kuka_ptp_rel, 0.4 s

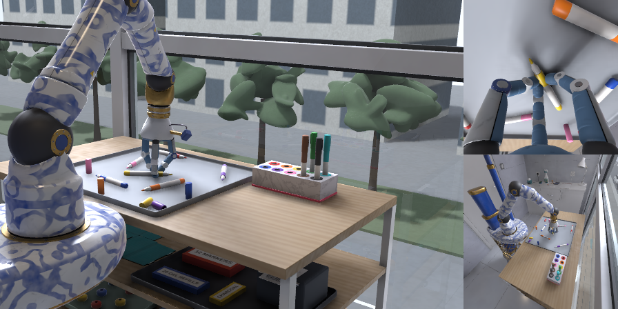R joints -15 34 14 101 -6 47 -136, 476 216 798, -4 5 -100, -97 23 5, 7, tips 0 -11 143, 15 8 146, -6 -2 144. Torso joints 427. Base. Camera -383 -937 1222, 68 69 -25, 71 -70 2

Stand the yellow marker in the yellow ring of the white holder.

PTP_REL {A1 1.16, A2 -2.25, A3 0.61, A4 -0.90, A5 0.43, A6 3.15, A7 -0.87}
GRIP(9.5)
